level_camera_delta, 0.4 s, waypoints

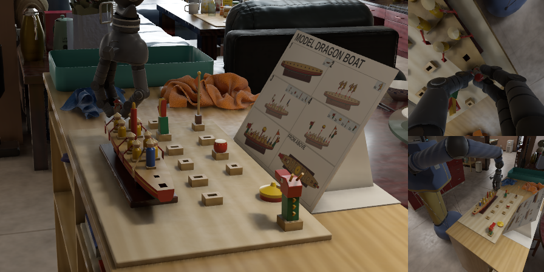R -178 422 1416, -9 100 3, -91 -10 40, 2, tips 0 -14 176, 15 17 178, -15 4 175. Camera 525, 1 32 95, 100 -2 0

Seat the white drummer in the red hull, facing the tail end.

R500499500500500500505t500497500i500503500m500504500
